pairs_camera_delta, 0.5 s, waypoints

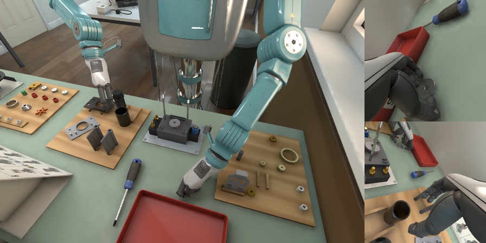R -258 -84 645, -1 67 74, 25 72 -65, 62, tips 15 8 125, 21 85 126, 4 85 125. L 38 211 576, 0 67 74, 78 -47 42, 30, tips 16 -16 107, 16 -78 108, 6 -44 74. Base. Camera 567, 1 -67 -74

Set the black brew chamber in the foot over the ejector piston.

R: position x=+0 y=+0 z=+0 grip=+1 thumb thumb_x=+0 thumb_y=+0 thumb_z=+0 index index_x=+0 index_y=+0 index_z=+0 middle middle_x=+0 middle_y=+0 middle_z=+0 | L: position x=+0 y=+1 z=+1 rotation rx=-0.2 ry=+0.0 rz=+0.0 grip=-6 thumb thumb_x=+0 thumb_y=-4 thumb_z=-1 index index_x=+0 index_y=+5 index_z=+0 middle middle_x=+0 middle_y=+0 middle_z=+1 | base forward=+0 left=+0 turn_left=+0.0
